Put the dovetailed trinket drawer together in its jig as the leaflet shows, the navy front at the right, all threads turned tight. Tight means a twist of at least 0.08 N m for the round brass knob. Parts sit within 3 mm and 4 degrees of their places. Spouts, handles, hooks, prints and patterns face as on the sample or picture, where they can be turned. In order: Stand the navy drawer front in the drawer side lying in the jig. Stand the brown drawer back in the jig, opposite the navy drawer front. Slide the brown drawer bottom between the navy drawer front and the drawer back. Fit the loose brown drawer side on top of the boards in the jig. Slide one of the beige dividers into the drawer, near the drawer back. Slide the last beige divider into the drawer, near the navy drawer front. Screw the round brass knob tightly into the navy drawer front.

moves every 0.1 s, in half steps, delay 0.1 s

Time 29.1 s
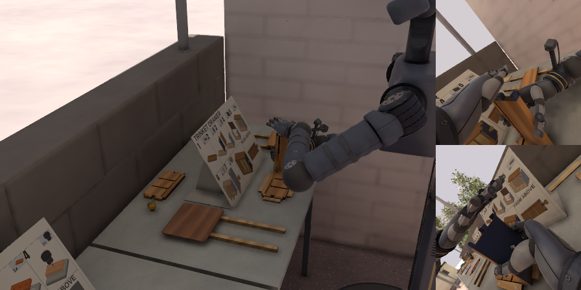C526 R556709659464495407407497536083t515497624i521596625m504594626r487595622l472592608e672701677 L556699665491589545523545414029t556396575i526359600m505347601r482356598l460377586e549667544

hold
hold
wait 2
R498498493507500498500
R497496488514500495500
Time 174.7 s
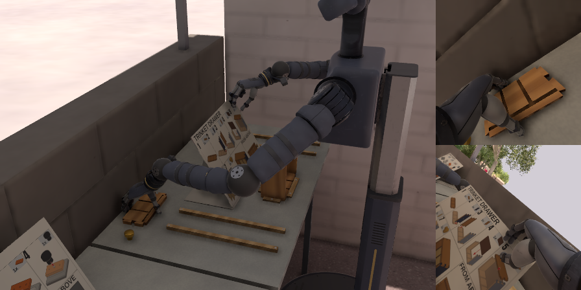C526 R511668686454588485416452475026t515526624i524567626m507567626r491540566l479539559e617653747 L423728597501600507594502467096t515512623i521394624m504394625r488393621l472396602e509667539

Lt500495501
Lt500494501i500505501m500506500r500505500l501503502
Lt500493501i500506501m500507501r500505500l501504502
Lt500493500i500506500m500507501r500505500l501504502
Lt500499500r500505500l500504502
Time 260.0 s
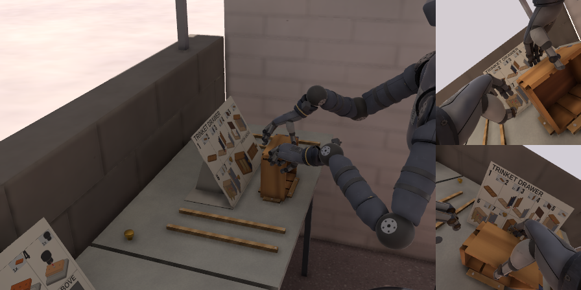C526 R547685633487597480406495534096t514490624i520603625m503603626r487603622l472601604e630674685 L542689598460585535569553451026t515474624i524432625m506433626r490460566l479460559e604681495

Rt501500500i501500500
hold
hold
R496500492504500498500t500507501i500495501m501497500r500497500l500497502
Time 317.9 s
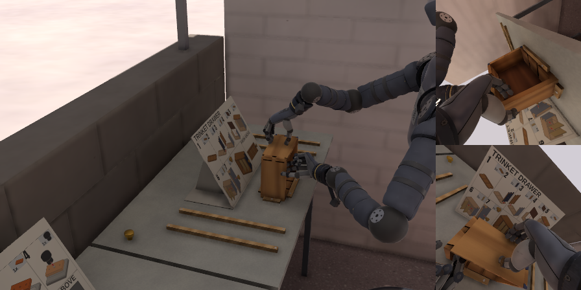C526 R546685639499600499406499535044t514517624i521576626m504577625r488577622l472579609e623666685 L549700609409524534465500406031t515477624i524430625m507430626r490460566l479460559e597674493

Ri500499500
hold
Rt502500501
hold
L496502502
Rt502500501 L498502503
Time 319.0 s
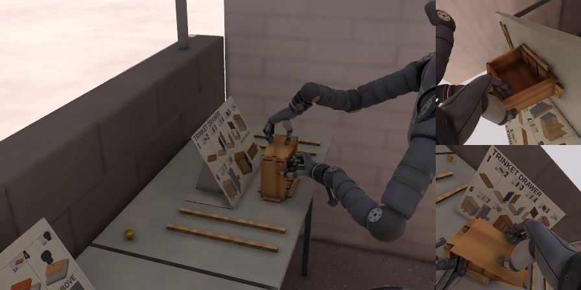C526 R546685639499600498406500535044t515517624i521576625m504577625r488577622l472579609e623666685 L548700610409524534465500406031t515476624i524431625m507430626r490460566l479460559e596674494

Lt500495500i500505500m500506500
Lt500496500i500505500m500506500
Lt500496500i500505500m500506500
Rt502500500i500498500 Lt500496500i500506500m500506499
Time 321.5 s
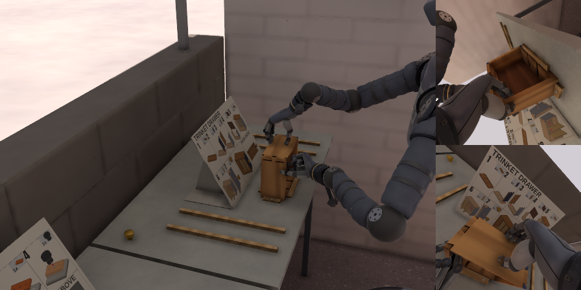C526 R546685639499600499406500535044t516517624i521576626m504576625r488577622l472579609e623666684 L548700610410524535464500407006t515464624i524442626m506442626r490458556l478458551e596674493

L493504492
Rm499500500
hold
hold
Rt501501500
Rm500501500
hold
Rt500502501
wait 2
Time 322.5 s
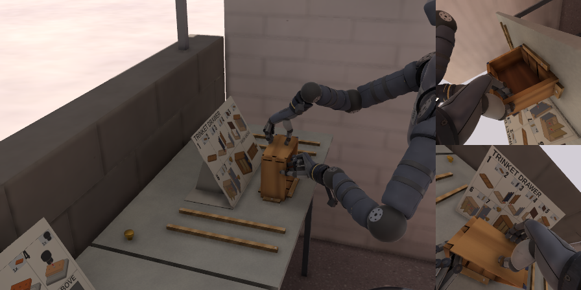C526 R546685639499600498406500535044t515517625i521576625m504577625r488577622l472579609e623666684 L548700610410524535464500407006t515463624i524442626m507442626r490458556l478458551e597674493

R500522503 L494502498
R502516504t500501500 L494502501
R504502511e500492510
R510490523
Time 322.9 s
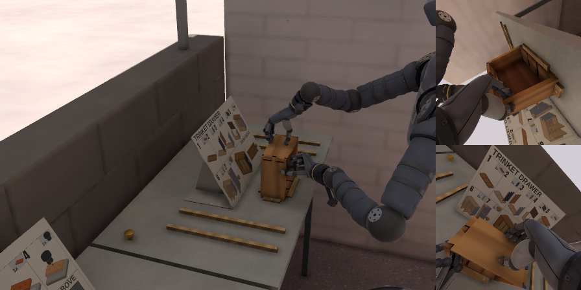C526 R546685639500600499406501535043t516518625i521576626m504577625r488577622l472579609e623666684 L548700610409524535464500407006t515464624i524442626m507442625r490458556l478458551e596674494

R517488548t500499499
R524494565i501501500 L497502498
R521510558
R514522538
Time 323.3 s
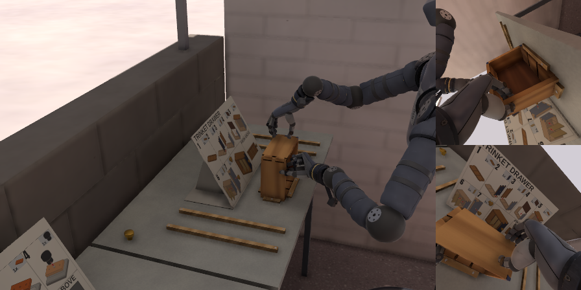C526 R551684651501600499406501535043t516518624i521575626m504577625r488577622l472579609e630665694 L548700610409524534465500407006t515464624i524443626m507443625r490458556l478458551e596674493

R505526516i500501500
R500526503
R502528501 L495502496
R500528500m501500500 L494502495
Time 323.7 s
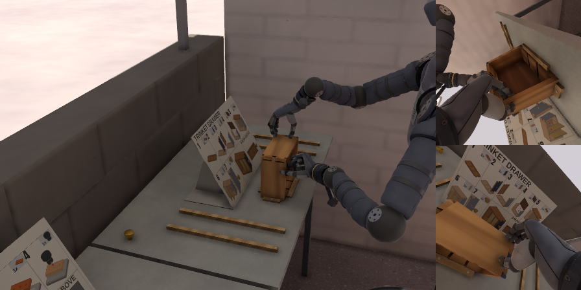C526 R552686653499600499406500535043t515517624i521575625m504577625r488577622l472579609e632666695 L548700610409524535464500407006t515464624i524443626m507442625r490458556l478458551e596674494

R500530497i499502500 L493504492
Rt499500501i499503501 L493502490
R499530494 L491502488
Rt500500501
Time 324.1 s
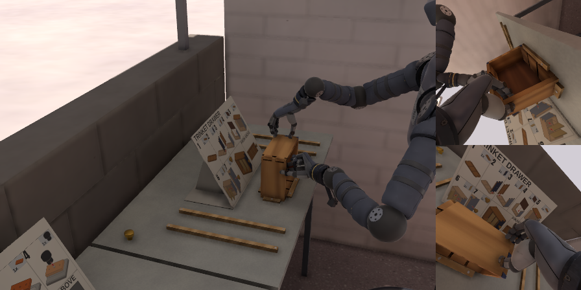C526 R552686653499600499406500535043t514518624i520574625m504576625r488577622l472579609e632666695 L548700610410524535464500407007t515463624i524442626m507441626r490458556l478458551e596674493

R498530496i500504501
L492504491
R499530494 Lt501484494i497515495m499514494r500499500
Ri501505500
Ri501506500
R498530496t502500501i502506501
Rm499499500
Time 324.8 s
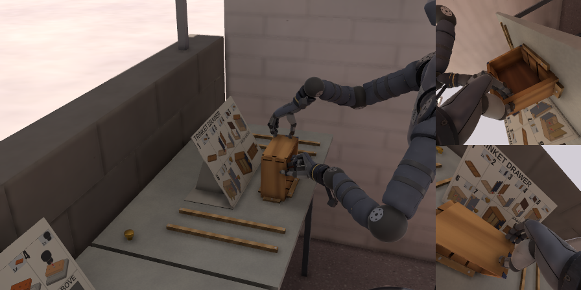C526 R552686653500600499406500535043t514518624i520575625m505577625r488577622l472579609e631666695 L548700609410524535464500407007t515463623i524441626m507441626r490457556l478458551e597674493

hold
Rt502499500
Rt502499500i501506501
hold
R499530494
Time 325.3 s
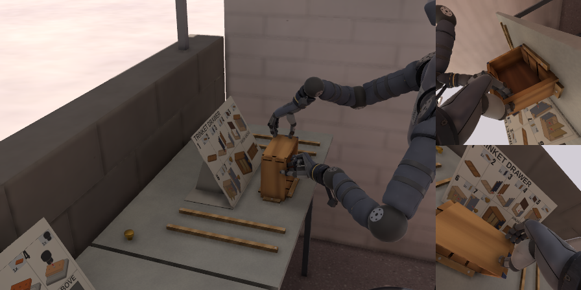C526 R552686653500600499407500535043t514518624i521575625m504576625r488577622l472579609e631666695 L548700609410524535464500407007t515463623i524441627m507441626r490457556l478458551e597674493

Ri501507501
Rt503499500 Li497515494m498515493
R500526497 L492504497
R500520500 L494504501
R500510497t502498501 L496504502
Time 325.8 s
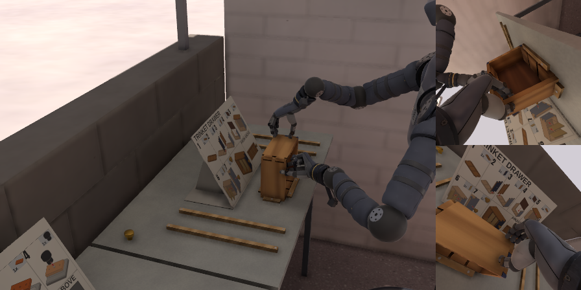C526 R552686653499600499406500535043t515518624i521576625m504576625r488577622l472579609e632666695 L548700610409524535464500407006t515464624i524442626m506442626r490457556l478458551e597674493

R498498493501502496500 L496504502
R492488481t499499500
R484480465t499501499i500501500
R476482439t498501499i499496499e453484460 L496502499t503481493i497512495m499511494
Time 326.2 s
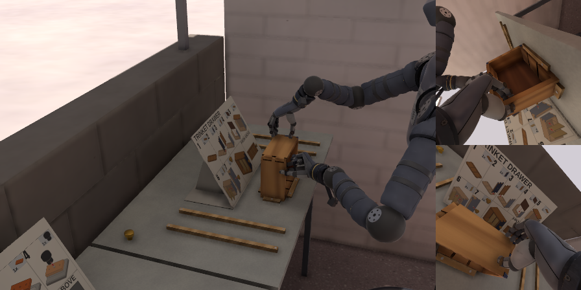C526 R551683649501600499407501536047t516517625i522582626m504576625r488577622l472579609e628665692 L548700610409524534465500406006t514465624i524444626m506443626r490457556l478458551e596675494

R466490415t499501500i499495499e444486441
R461498401e442478434
R463504402i500498500e446470439
R472512427e464482451
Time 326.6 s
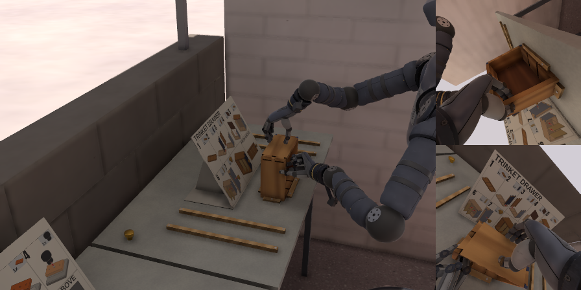C526 R543682629502600499407502536044t515518625i521577625m504576625r488577622l472579609e615660679 L548700610409524534465500406006t514465624i523444626m505443625r490457556l478458551e596675494

R484520455
R492520481
R498516496
R500516500
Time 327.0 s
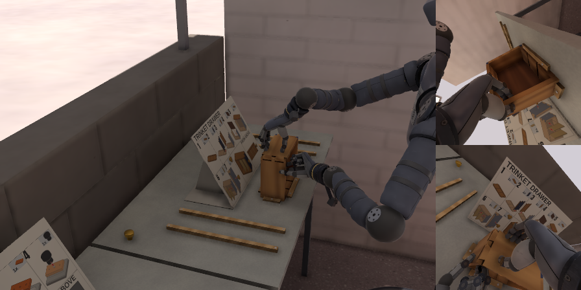C526 R540685623501600499407501536043t515518625i521575625m504576625r488577622l472579609e613660674 L548700610409524534465500406006t514465624i523444625m505443625r490457556l478458551e596674494

R500518503 L498502503
L498502506
R501518506 L498502506
R501518508i501502501 L500502507
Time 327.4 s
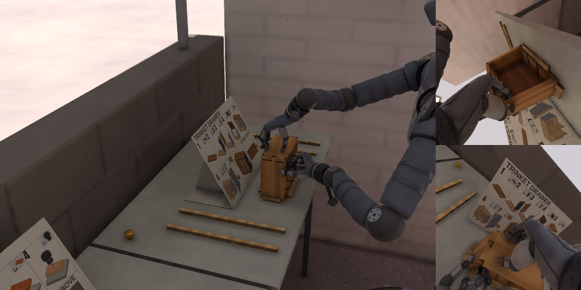C526 R541685623500600499407500536043t515517625i521575625m504576625r488577622l472579609e614660674 L548700610409524534465500406007t514466624i523444625m505444625r490457556l478458551e596675494

R503518510
L500502507
R501518508t499500500i500502501 L498502509
Rt498500500 Lt502480493i499510496m500510495
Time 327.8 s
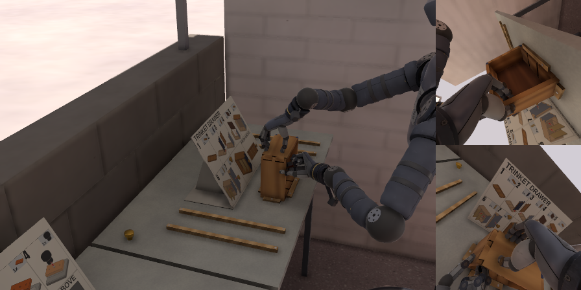C526 R541685623500600499407500536043t516518625i522575625m504576625r488577622l472579609e614661675 L548700611409524534465500406007t514466624i523445625m505444625r490457556l478458551e596675495

R501518508i500503500 L500502507
hold
Ri499503500
Rt497499500
hold
Ri499503501
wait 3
L500502510
L502502511
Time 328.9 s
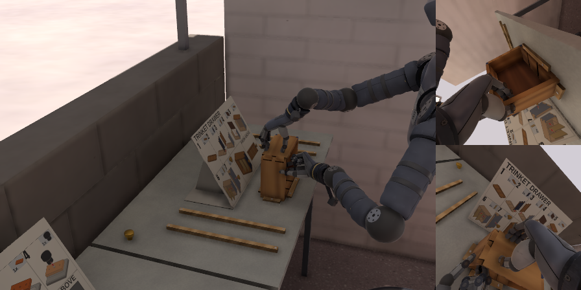C526 R541685623500600499407500536043t515518624i521576625m504576625r488577622l472579609e614661675 L548700611409524534465500406007t514466624i524445625m506445625r490457556l478458551e596675495

Ri500503501 L502502514
L502502517t503479492m500508496
L504502515
L504502515t503477492i498507497m500506497
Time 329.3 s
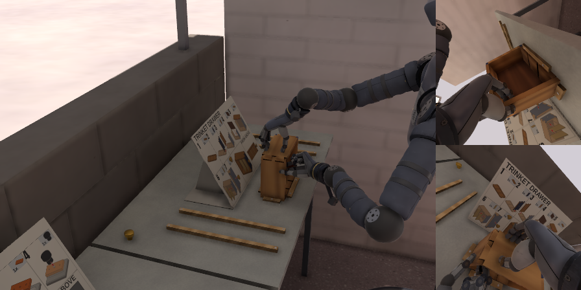C526 R541685624500600499407500536043t514518624i521576626m504576625r488577622l472579609e614661675 L549700612409524533466500406007t514468625i524447624m506446624r490457556l478458551e596676496

L504502515
Rt500499499 Li498505498m500504498
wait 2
Rt501500500 Lm499504498
Rt501500501
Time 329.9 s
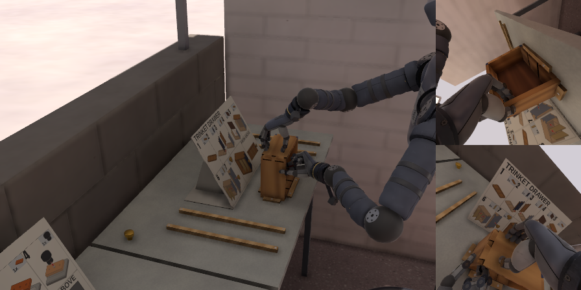C526 R541685624499600499407499536044t514517623i521576626m504576625r488577622l472579609e614661675 L549700612409524533466500406007t514469625i523448624m507447624r490457556l478458551e596676496

Lt504475491
Ri501503500
Rt501500501
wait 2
R500522510t501501500 Lt505463483i498509496m500508496
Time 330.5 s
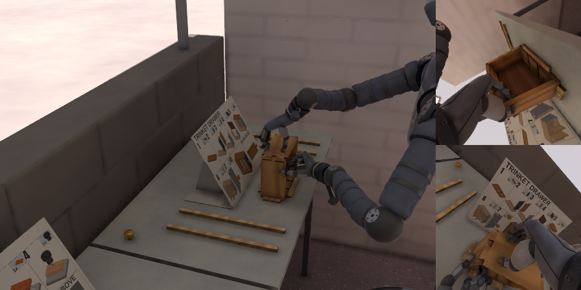C526 R541685624500600499407501536044t515517625i521576625m504576625r488577622l472579609e614661675 L549701612409524533466500406007t514469625i523448624m506447624r490457556l478458551e596676496

R500526510i500503500 Lt507456477i498513494m499512493
R502526511 L504500518t507456476i498514493m499513493
R502526514 L506500522
R503526520 L506502525t506457478i496513494m502512494
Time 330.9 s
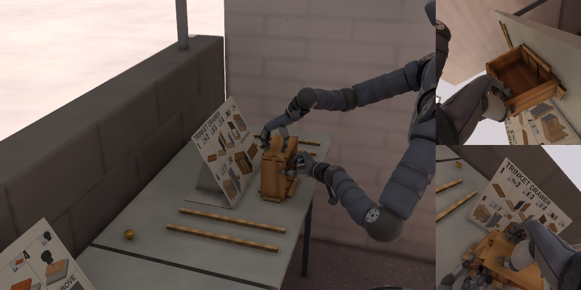C526 R541685624500600499407501536044t515517624i522577625m504576625r488577622l472579609e614661675 L549700612409524533466499406006t514469625i526449624m503448624r490457556l478458551e596676496

R504526521i499503501m501501500 L507502528i494511495m503511494
R505526524 L508502529i493513493m502514491
R505526524i499501501 L509502532
R504526525t498500500 Li498514493
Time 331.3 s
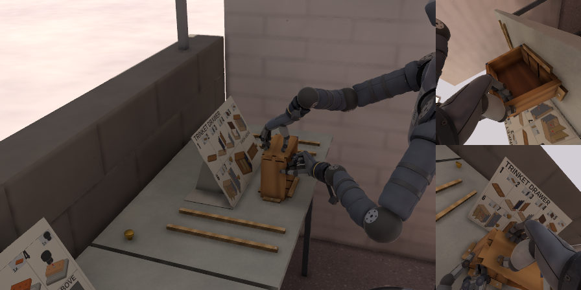C526 R542685625500600499407500536045t518518624i521579626m504577625r488577622l472579609e615661677 L549701613408524532467499406006t514471625i518451623m506450623r490457556l478458551e595677498

Rt496500500i499499500
R503526520i499499500 L507500528
Rt494501500
Rt493501500i499498500
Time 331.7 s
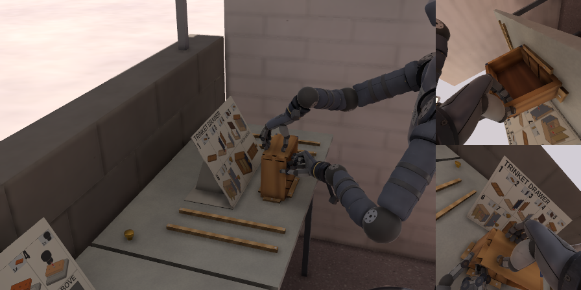C526 R542685626500600498407501536046t519517624i521578626m505577625r488577622l472579609e616661677 L549701613408524532467499406006t513472625i517452622m505451622r490457556l478458551e595677498

hold
Rt492502500
Rt491502499i499497500 L506500525
hold
Rt492502499i499497500
Rt494501500i499497500
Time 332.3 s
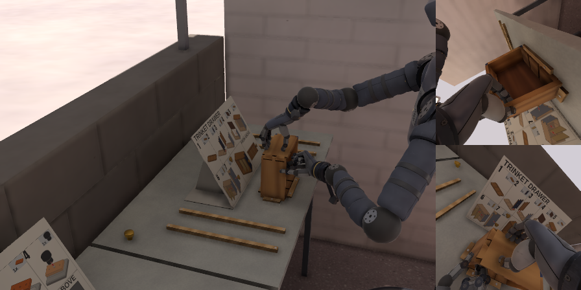C526 R542685626500600498407500536044t514518624i521577625m505577625r488577622l472579609e616661677 L549701613408524532467499406006t513472625i518452622m505451622r490457556l478458551e595677498

R504524515
Ri500497500
R504526515t498500501
R504530515t499500501
R504536515t499499501
R503542512t500499500 L503500522
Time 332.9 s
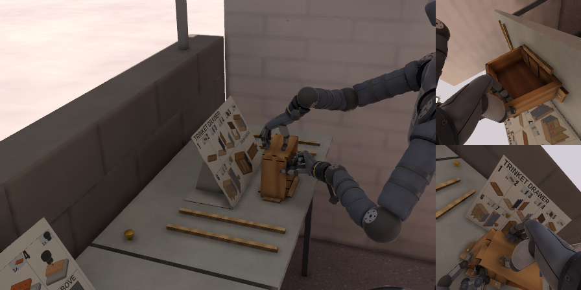C526 R542685626500600499407501536043t512518624i521576626m505577625r488577622l472579609e616661677 L550701613408524532467499406006t513472625i518452622m505451622r490457556l478458551e595677498

R502546511t501499500 L503500520
R501548508 L501500516
R501548508t501499501 L500500513
R502548507t502499501i500498500m499500501 L500500510
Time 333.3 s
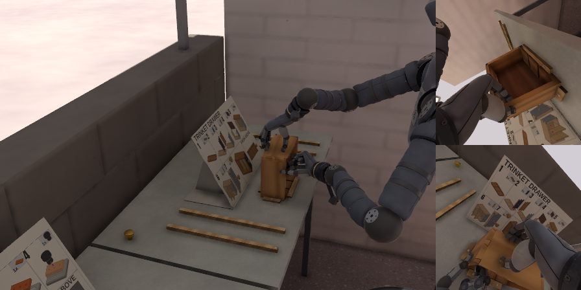C526 R541686625500600498407500536044t512517624i521576625m505576625r488577622l472579609e616662677 L549701613409524532466499406006t513472625i517451623m505451622r490457556l478458551e595677497

R501548506t503500501 L498500506
R500548503 L494500501e495492494
R502548501t504501501 L492500497t507456478i502515492
R500548500t505501501i501500500 L492500494
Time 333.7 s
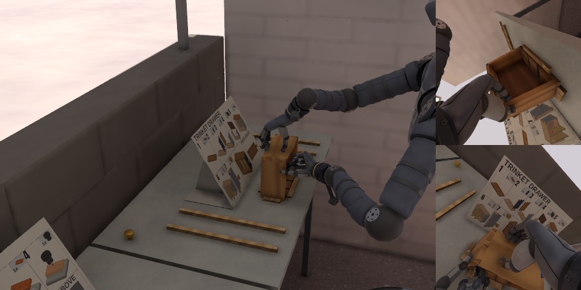C526 R541686625500600498407500536044t512516624i521575625m504575625r488577622l472579609e615662676 L549701612409524534465500406006t514469625i518448624m505448623r490457556l478458551e595675495

L490500493t506459479i501518491m499516490
Rt506502501i501501501 L490502493
R502548501t507502501m499502501 L490504493
R502548501502500497500 Lt504460480i497520489m498518489
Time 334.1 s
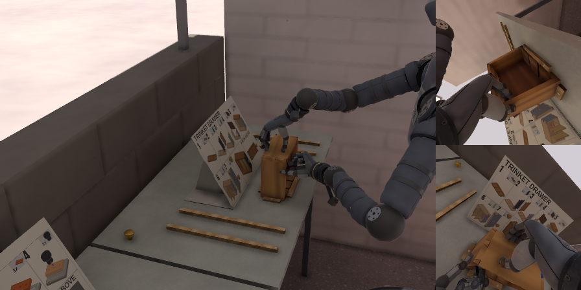C526 R541686625500600498407500536044t512516624i521574625m504575625r488577622l472579609e615662675 L549700611409524535464500407005t516468624i522447624m507447624r490457556l478458551e595674494

Rt507502501i500502501
Rt508502501
R502548501m500503502
hold
R500548503t508502500i500502500 L492504497
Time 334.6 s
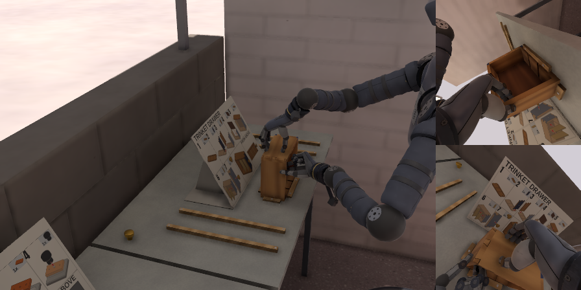C526 R541686625499600498406500535043t513517625i521575626m504576625r488577622l472579609e615662675 L549700611409524535464500407005t516468624i522447624m505447624r490457556l478458551e596674494

Rt509502500
Rm500503501
Ri500503500
Rt509502500
hold
Rt510502501i499503501m500503502 L493504500t504461481i497521489
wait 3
Rt511502500 L493504500
hold
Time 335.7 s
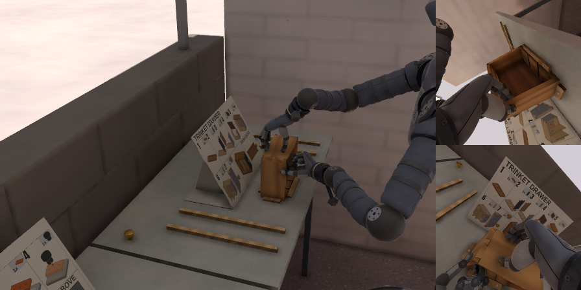C526 R541686625499600499406500535044t514518624i522576626m504576625r488577622l472579609e615662676 L549700611409524534465500406005t516468625i522448624m505448623r490457556l478458551e595675495

Ri498503500
hold
Rm501503502 Lt504462482m499517489
R500546503t505501501 Lt501481494i499510496m500508496
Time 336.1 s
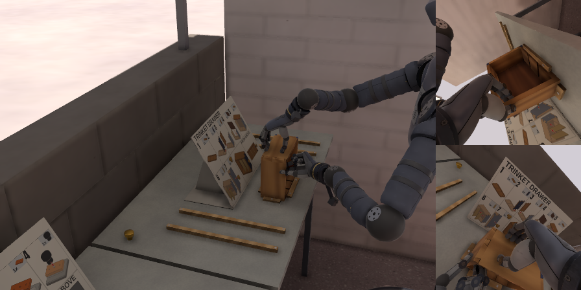C526 R541686625499600499406499535043t519519624i520577625m504576625r488577622l472579609e615662676 L549700611409524534465500406005t515468625i522448624m505448623r490457556l478458551e595675495

R500542503t503500501 L494504498t500501500i500499500m499500500
R500536503t502499501i500502500 L492504497t500501500i500498500m500498500
R500528503t500499501 L492504494t500502500i500497500m499497500
R500518503t499498501i501501501 Lt500503500i500497500m500497500
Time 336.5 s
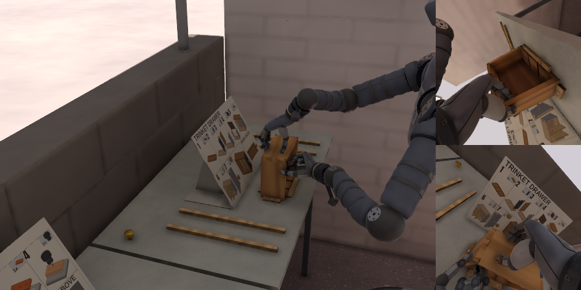C526 R541686625500600499406500535043t521519625i520578625m504576625r488577622l472579609e615662675 L549700611409524534465500406010t516470625i522445625m506445624r490457556l478458551e596674494

R500508503t498498501i501500501 L492504497t500507499i500491500m500491500r500501502l500501501
R500498503t497497500 Li501487500m501487500r500503504l500501503
R499484502t496499499i500499500 L498502499i501487500m501487500r500502506l501503504
R499480502t496500499 Lt500501500i501494500m501494501r500501504l501501505
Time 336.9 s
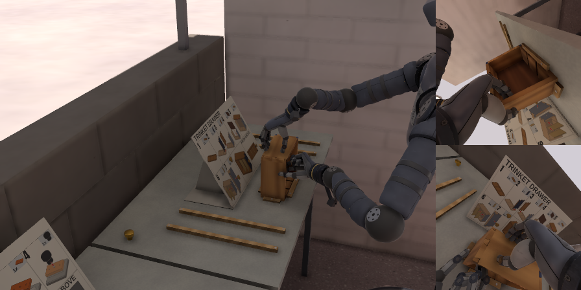C526 R541685625501600500407501536046t518517625i521578626m505578627r488577622l472579609e614661675 L548701610409524534465500406027t515476624i522434625m506434624r490459559l478460553e596674494

Ri500498499m499498498 Lt500499501i501499501m500499501
L502500501r500500502l500500503
Lm500501500r500500502
Li500501500r500500502l500500502
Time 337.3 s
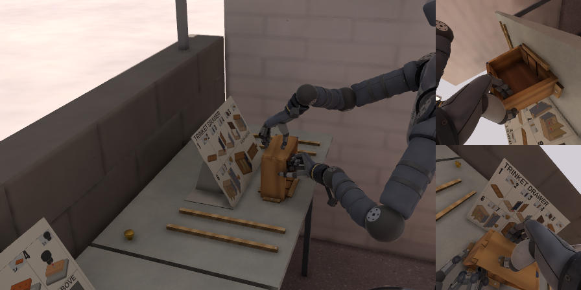C526 R541683625501600499407501536044t515518624i521576625m504577625r488577622l472579609e614660675 L548700610409524534465500406030t516476625i524430626m506430625r490460563l478461557e596674494

Lr500500502
Lr500500502l501500501
L506500499
L506498499
hold
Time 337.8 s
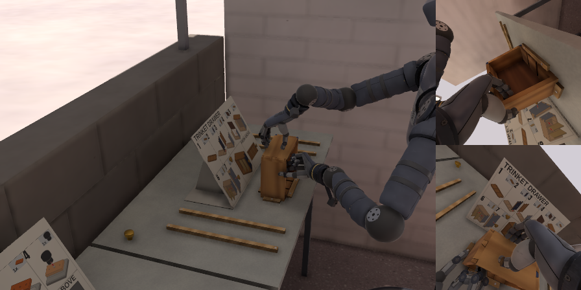C526 R541683625501600499407501536044t515518624i521576625m504577625r488577622l472579609e614660675 L548700610409525534465500406030t516476625i524431626m506431625r490460565l479461559e596674494

hold
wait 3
Rt500499500i500502500m500499500
Rt500493501i499509502m500490497r500494498l500498500
Rt500482501i497517501m501475480r501477487l503484497
